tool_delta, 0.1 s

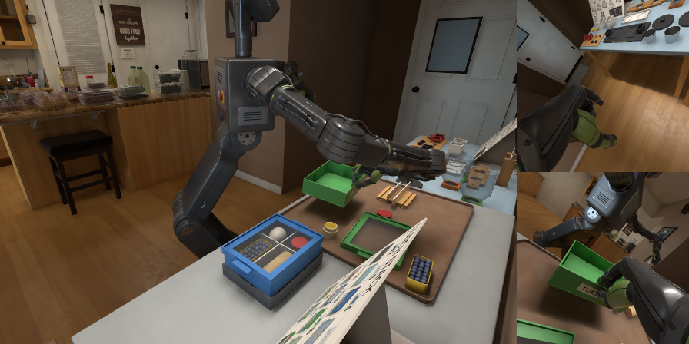R 323 400 823, -34 88 34, -62 -48 62, 0, tips 14 40 124, 24 51 126, 4 54 125, -10 42 57, -22 41 52. L 254 294 1547, -8 100 -2, -96 -8 -27, 45, tips 15 -6 125, 15 -88 126, 7 -44 74, -9 -40 66, -21 -39 59. Base. Camera 512, 0 40 92, 100 0 0

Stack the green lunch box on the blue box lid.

R492509497498497505500t505522491i497488495m500487492r500500500l501499501 L500500500500500500501t500500500i499500500m500500499r500500500l500500500 B500500500
